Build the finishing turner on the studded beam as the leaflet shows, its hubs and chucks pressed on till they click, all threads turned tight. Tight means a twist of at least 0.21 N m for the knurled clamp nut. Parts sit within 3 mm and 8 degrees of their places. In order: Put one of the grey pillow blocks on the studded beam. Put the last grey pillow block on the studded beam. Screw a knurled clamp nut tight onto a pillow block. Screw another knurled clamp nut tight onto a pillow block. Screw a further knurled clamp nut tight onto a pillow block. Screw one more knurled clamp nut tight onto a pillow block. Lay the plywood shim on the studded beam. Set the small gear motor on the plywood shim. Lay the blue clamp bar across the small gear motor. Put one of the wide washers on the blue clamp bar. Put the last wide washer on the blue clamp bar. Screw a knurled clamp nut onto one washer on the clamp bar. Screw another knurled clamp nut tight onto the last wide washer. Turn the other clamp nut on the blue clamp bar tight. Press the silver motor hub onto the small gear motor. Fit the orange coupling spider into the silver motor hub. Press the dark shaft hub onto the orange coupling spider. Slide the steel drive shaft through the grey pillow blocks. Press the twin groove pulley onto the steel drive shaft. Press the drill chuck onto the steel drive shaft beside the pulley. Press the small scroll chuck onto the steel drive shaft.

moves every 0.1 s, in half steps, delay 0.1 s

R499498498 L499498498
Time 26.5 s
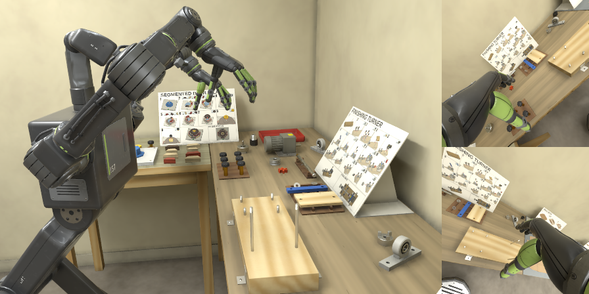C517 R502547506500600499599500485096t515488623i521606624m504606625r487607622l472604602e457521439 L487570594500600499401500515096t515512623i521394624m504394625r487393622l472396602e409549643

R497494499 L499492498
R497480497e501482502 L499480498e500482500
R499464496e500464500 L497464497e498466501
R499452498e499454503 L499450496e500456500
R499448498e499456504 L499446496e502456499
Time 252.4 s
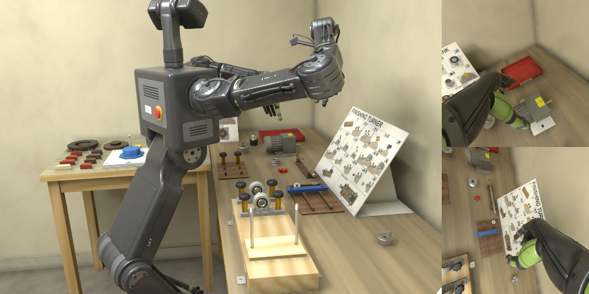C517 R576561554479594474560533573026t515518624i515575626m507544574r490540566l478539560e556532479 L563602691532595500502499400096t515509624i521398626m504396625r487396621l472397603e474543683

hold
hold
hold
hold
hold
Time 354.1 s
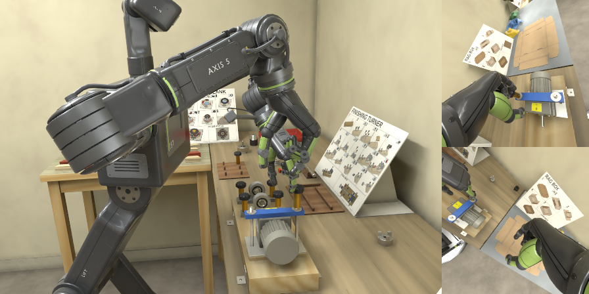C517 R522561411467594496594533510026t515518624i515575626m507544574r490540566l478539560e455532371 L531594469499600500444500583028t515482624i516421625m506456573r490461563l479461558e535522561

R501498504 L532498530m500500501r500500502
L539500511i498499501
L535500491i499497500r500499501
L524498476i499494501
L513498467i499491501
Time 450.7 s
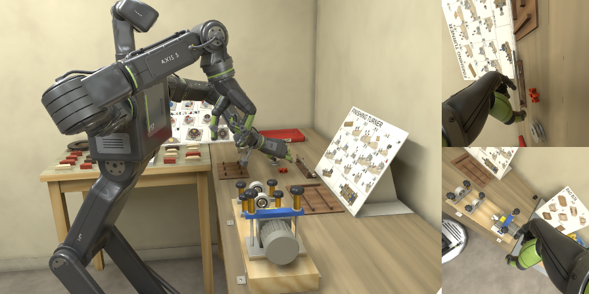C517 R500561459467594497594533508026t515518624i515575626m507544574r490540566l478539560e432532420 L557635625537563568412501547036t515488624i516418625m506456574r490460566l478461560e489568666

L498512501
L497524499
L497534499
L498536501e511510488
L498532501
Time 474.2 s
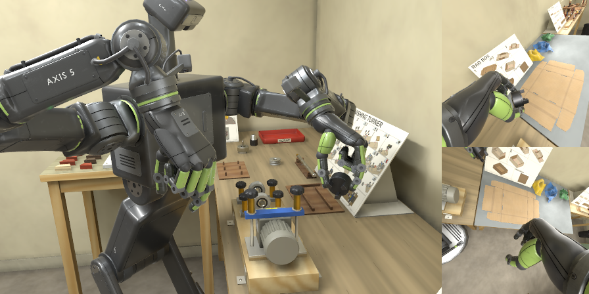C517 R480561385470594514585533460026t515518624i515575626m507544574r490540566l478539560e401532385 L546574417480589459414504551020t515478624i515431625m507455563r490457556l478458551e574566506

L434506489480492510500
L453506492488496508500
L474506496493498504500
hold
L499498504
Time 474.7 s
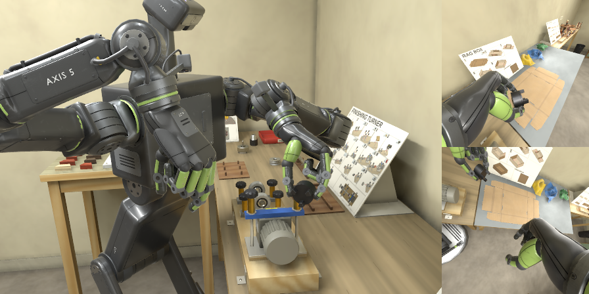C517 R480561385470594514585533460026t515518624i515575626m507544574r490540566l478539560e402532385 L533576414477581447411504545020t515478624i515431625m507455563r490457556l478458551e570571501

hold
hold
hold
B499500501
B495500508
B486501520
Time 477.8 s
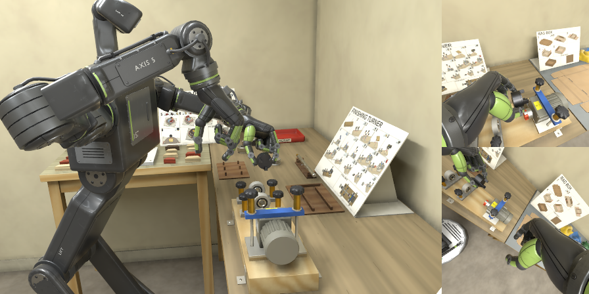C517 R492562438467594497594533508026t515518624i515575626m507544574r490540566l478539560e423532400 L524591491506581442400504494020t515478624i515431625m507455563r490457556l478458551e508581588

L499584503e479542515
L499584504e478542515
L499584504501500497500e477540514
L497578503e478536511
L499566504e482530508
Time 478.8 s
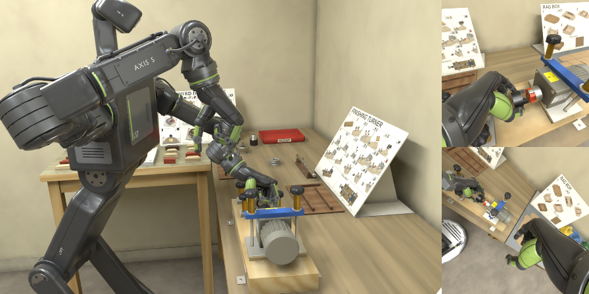C517 R492561438467594497594533508026t515518624i515575626m507544574r490540566l478539560e423532400 L524625491507582443400505494020t515478624i515431625m507455563r490457556l478458551e500595593

hold
hold
L499502503
L498502501497498499500
L497502499497498497500
L499502496
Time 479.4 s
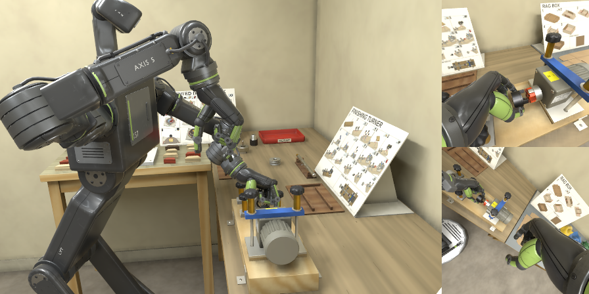C517 R492562438467594497594533508026t515518624i515575626m507544574r490540566l478539560e423532400 L524625491509582443400506494020t515478624i515431625m507455563r490457556l478458551e500596593

L500502492
L500498492
L500496492
L500496492
L498496488
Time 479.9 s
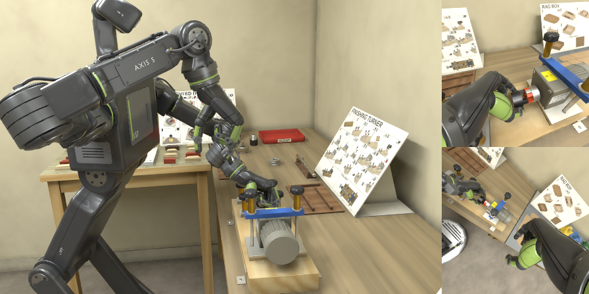C517 R492562438467594497594533508026t515518624i515575626m507544574r490540566l478539560e423532400 L525626489509582443400506493020t514478624i515431625m507455563r490457556l478458551e500597591

L499498503
L497496505
L498496501
hold
hold
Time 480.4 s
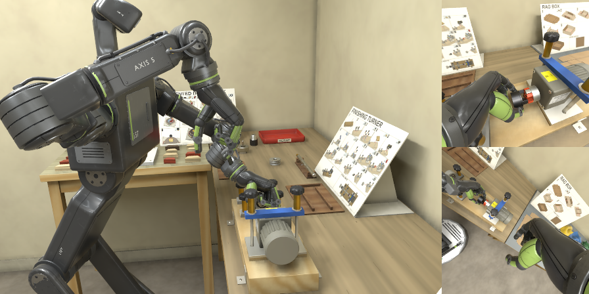C517 R492562438467594497594533508026t515518624i515575626m507544574r490540566l478539560e423532400 L525626489509581443400506493020t514478624i515431625m507455563r490457556l478458551e499597591

hold
hold
L497496497
L498496494
L498496492t505474493
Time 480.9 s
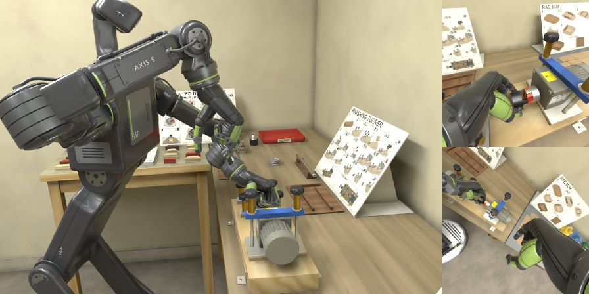C517 R492562438467594497594533508026t515518624i515575626m507544574r490540566l478539560e423532400 L525626489509581443400506493020t513478624i515430625m507455563r490457556l478458551e499597591

L497496490
L498496488
L498494486
L496496501
L497494503
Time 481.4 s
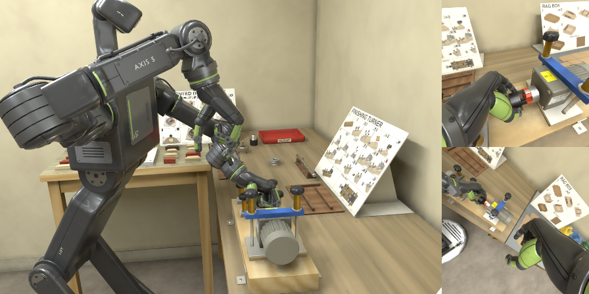C517 R492561439467594497594533508026t515518624i515575626m507544574r490540566l478539560e423532400 L525627488509582443400506493020t512478624i514431625m507455563r490457556l478458551e499597589

hold
L497496499500500500500
hold
hold
L497494503
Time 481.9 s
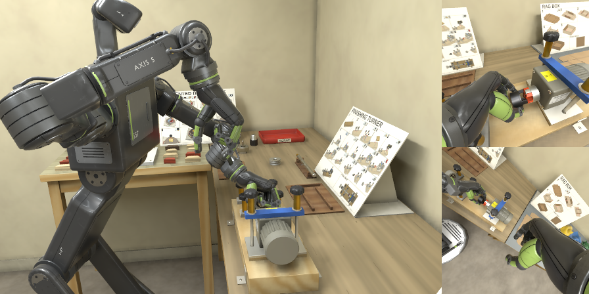C517 R492562438467594497594533508026t515518624i515575626m507544574r490540566l478539560e423532400 L525626489509582443400506493020t514478624i515431625m507455563r490457556l478458551e499597590

L496494508
L497496511
L498498513
hold
hold
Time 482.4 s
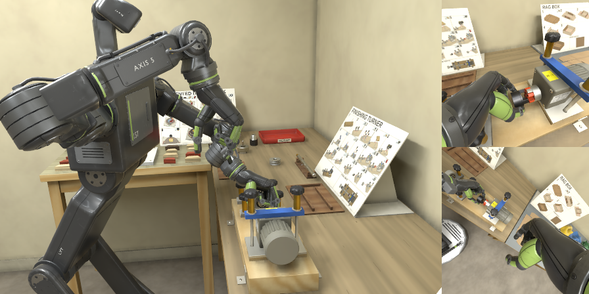C517 R492562438467594497594533508026t515518624i515575626m507544574r490540566l478539560e423532400 L524626490509581443400506493020t516478624i515431625m507455563r490457556l478458551e499597592

hold
L500500506500502500500
L503500503503504497500
L504498501503504495500
L503498497
L500498494
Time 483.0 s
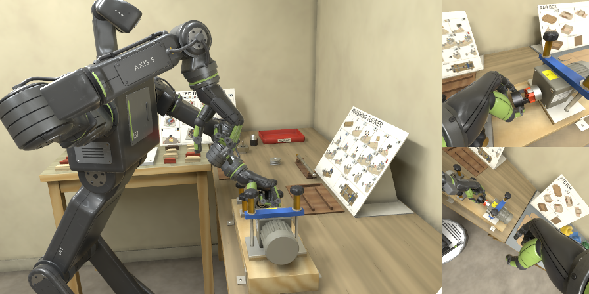C517 R492562438467594497594533508026t515518624i515575626m507544574r490540566l478539560e423532400 L525626490509582444400508496020t516478624i515431625m507455563r490457556l478458551e499597592

L498496492
L498496492
L500498492
L500498494
L500496494
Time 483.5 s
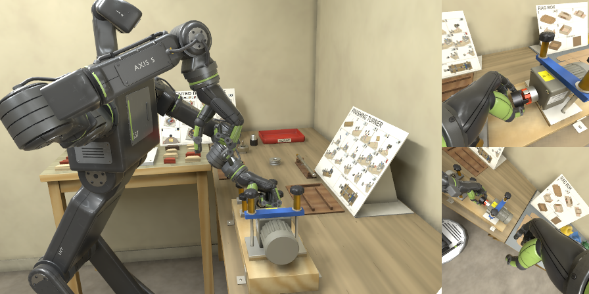C517 R492562438467594497594533508026t515518624i515575626m507544574r490540566l478539560e423532400 L525626487509582444400508496020t516478624i515431625m507455563r490457556l478458551e500597590

L500496492
L498498494
L499498496
L499498496500502500500
L498498501500500500500
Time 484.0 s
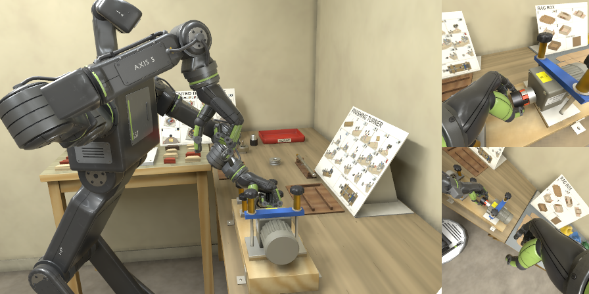C517 R492561439467594497594533508026t515518624i515575626m507544574r490540566l478539560e423532400 L525626486509582444400508496020t515478624i515431625m507455563r490457556l478458551e500597588

hold
hold
hold
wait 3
L498498501500502500500t504462486i506536485
Lt505459483i507539482
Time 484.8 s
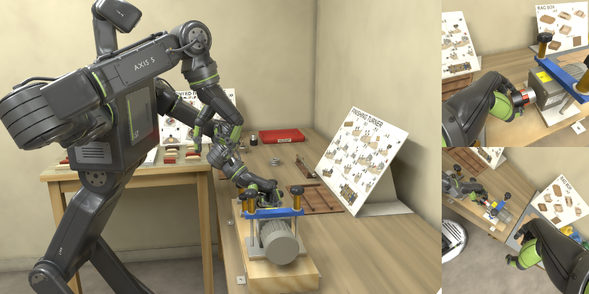C517 R492562438467594497594533508026t515518624i515575626m507544574r490540566l478539560e423532400 L525626486509582444400508496020t515478624i515431625m507455563r490457556l478458551e500597588

L497498497t505457481i507541480
L498498492
L499498490t506458482
L500498485
L499498484
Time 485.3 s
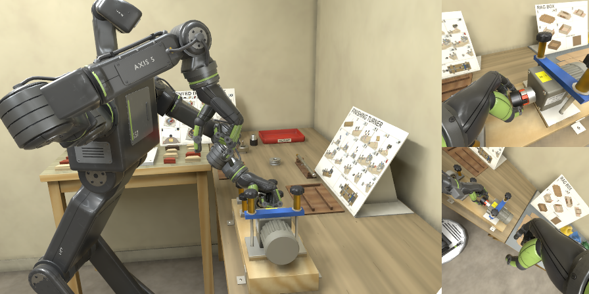C517 R491561439467594497594533508026t515518624i515575626m507544574r490540566l478539560e423532400 L525626486509583444400508496019t513476624i515430625m507455563r490457556l478458551e500597587

L498498482
L499498477
L499498475
L499496477t510458482
L499494477
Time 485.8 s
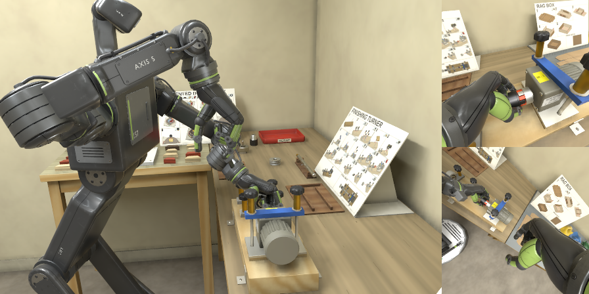C517 R492561439467594497594533508026t515518624i515575626m507544574r490540566l478539560e423532400 L525627484509583445400508495017t510476624i515432625m507455563r490457556l478458551e499598585

Lt509459483
L497492478
hold
hold
L497496490499502498500t507470490i505530489
L498498501t502491498i501509498
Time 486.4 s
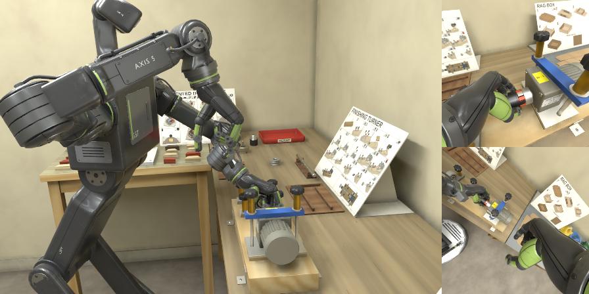C517 R492561439467594497594533508026t515518624i515575626m507544574r490540566l478539560e423532400 L526627484509583445400508495018t510476624i516432625m507455563r490457556l478458551e499598585

L498498501500502500500t499501500i499499500
Lt499503500i498497500
Lt500505500i500495500
Lt503513500i500486500m500502504r500501502l500501501
Lt504510500i500489500m500501509r500502506l501502505
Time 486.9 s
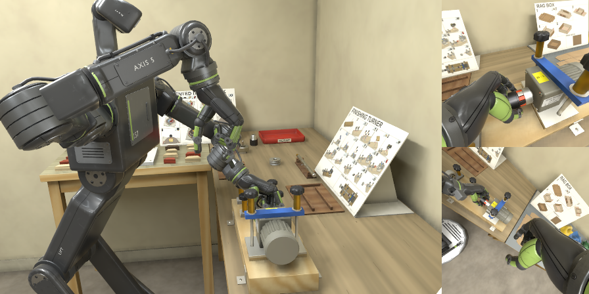C517 R492562438467594497594533508026t515518624i515575626m507544574r490540566l478539560e423532400 L526627484509583445400508496025t510481624i515427625m507455563r490457556l478459551e499598585

Lt504505500i500495500r500501505l500501504
L498494501t502499500m499500508r500502504l500501503
L499488504m499497510r500502504l501502503
L499470511m499498510l501501503e511484507
L497456518m500498508r500500502e514478512
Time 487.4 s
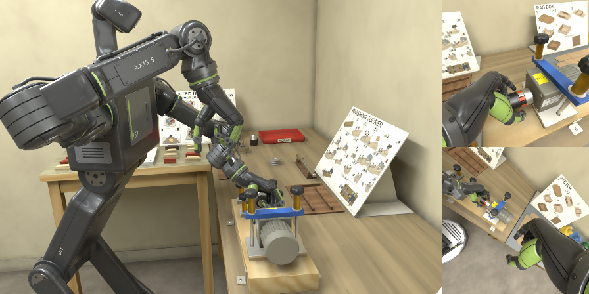C517 R492562438467594497594533508026t515518624i515575626m507544574r490540566l478539560e423532400 L525625484509583445400508496036t514488624i515419625m506456575r490461563l479462557e500598586

L494456521m501500500r500499502l500500501e512482511
L495466516m500502497l500500501e509486508
L497480509m500501495
hold
Lt501500500
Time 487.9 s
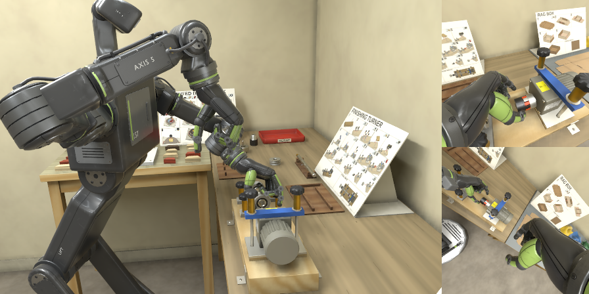C517 R492561438467594497594533508026t515518624i515575626m507544574r490540566l478539560e423532400 L525616488509583445400508496035t514488624i515419625m506456575r490460566l478462559e502593588

hold
Li500499500
Lt500503501i501496501m500500504
Lt500510501i503488501m499497521
Lt500518500i505482500m498475542
Lt500520499i506484499m500451543
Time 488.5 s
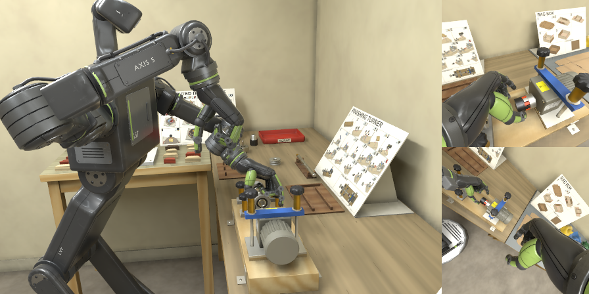C517 R492562438467594497594533508026t515518624i515575626m507544574r490540566l478539560e423532400 L525617488509583445400508496042t515492625i516413626m506457582r490460566l478461559e502593588

Lt500514498i506489498m501444526
Li504494499m502465507
Lm501482500
hold
hold
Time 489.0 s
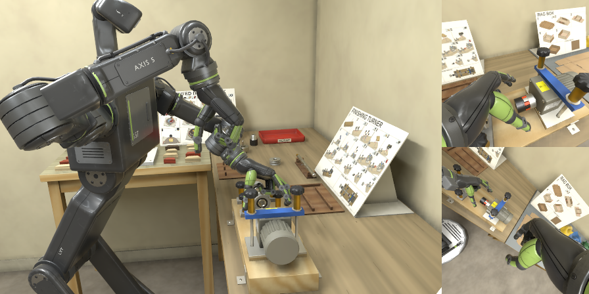C517 R492562438467594497594533508026t515518624i515575626m507544574r490540566l478539560e423532400 L525617488509583445400508496096t515512623i524395624m506397625r490460566l478461559e502593588

hold
hold
L502490514t500496501i500503501m500503500
L509480529t500484501i500514501m500512500
L518474551504500501500m500512500
L527472571507500502500t500488500i500510500m500512500
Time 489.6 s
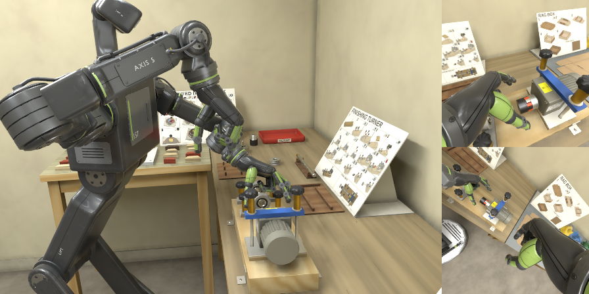C517 R492562438467594497594533508026t515518624i515575626m507544574r490540566l478539560e423532400 L526614492509583445400508496084t515502625i524405626m506401625r490460566l478461559e503591594

L533476586509498501500t500488500i500510500m500512500e503464570
L534482590511498501500t500486500i500511500m500512500e498462574
L537486591511500503500t500488500i500510500m500512500e492464576
L538488593511500503500t500496500i500509500m500511500e486464576
L536490596511498501500t500498500i500505500m500505500
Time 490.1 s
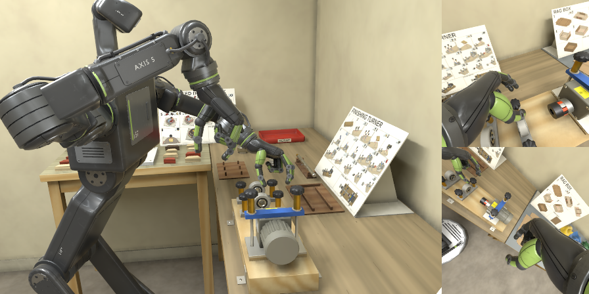C517 R492562438467594497594533508026t515518624i515575626m507544574r490540566l478539560e423532400 L535610513508588453400506496050t515484624i524419626m506418625r490460566l478461559e502584610

L536494596511498501500t500502500i500501500m500501500
L536496596511498503500t501491499i500505499m500504499r500500499l501499500
L538496595511500503500t500498500i500502500m500502500r500500501l501499501
L538498595511500503500t500491499i500506499m500505499r500500499l500499500
L538498593511498503500t499502500i500499500m500499500r500500501e470466551
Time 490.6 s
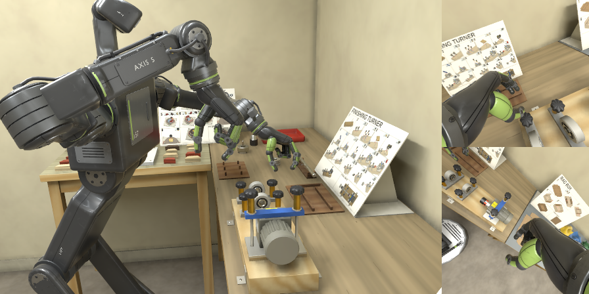C517 R492562438467594497594533508026t515518624i515575626m507544574r490540566l478539560e423532400 L545608539506592462400505495037t516478624i524427625m506426625r490460566l479461559e495575629

L536500594511498501500
L536502594511498501500l500501501
L535504592511498503500
L537504591511498503500
L538504593513500502500
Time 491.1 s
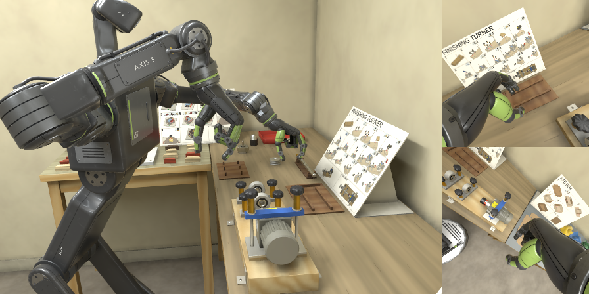C517 R492561439467594497594533508026t515518624i515575626m507544574r490540566l478539560e423532400 L555609564505596472400503495039t515480624i524426625m506425625r490460566l478461560e486568641

L538506593513500500500
L536510594511498501500
L536512594511498503500
L538514593511498503500e490488509
L538516593511498503500
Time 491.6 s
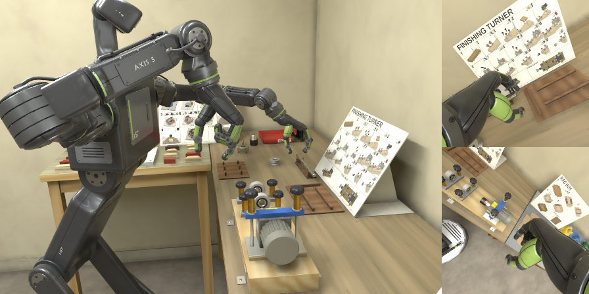C517 R492561439467594497594533508026t515518624i515575626m507544574r490540566l478539560e423532400 L566612590503598482400502494040t515480624i524426625m506425625r490460566l478461560e481565646

L535520592513498500500
L534526590513498500500
L534534588511498503500
L532540582511498503500
L527546567511500501500
